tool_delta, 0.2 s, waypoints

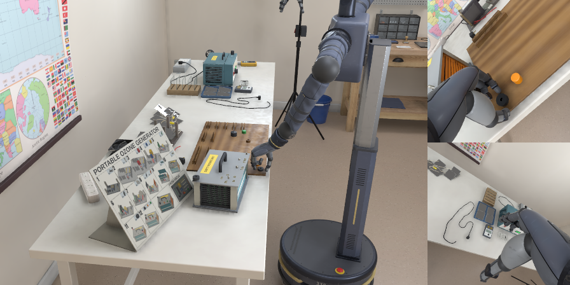R 429 364 2504, 0 100 0, -94 0 33, 96, tips 15 -12 123, 21 106 124, 4 106 125, -13 107 122, -28 104 102. L 196 886 1649, 0 100 0, 94 0 -33, 21, tips 15 -22 124, 15 -72 125, 6 -44 74, -10 -40 66, -21 -39 60. Base. Camera 909, 0 42 91, 100 0 0

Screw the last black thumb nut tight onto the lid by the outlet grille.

R500500500 L500500500500500500499t500498500i500502500m500500500r500500499l500500500 B500500500
